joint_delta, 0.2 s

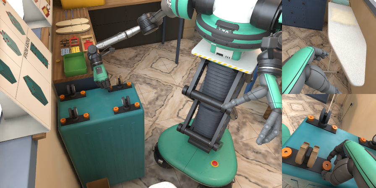R joints -9 45 21 66 87 -83 -80, 290 -502 732, -19 18 -97, 70 71 -1, 18, tips 15 24 124, 15 70 126, 6 43 74, -10 40 66, -22 39 59. L joints 70 66 -57 135 -136 97 -34, 483 211 1109, 59 -40 -70, -36 -91 21, 96, tips 15 12 123, 21 -106 124, 4 -106 125, -13 -107 122, -28 -104 102. Torso joints 298. Base. Camera 944 231 1568, -58 -45 -68, -60 80 -2

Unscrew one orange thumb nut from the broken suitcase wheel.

R377418611635469649715499t500500500i500499500m500501500r500500500l500500500 B500500500
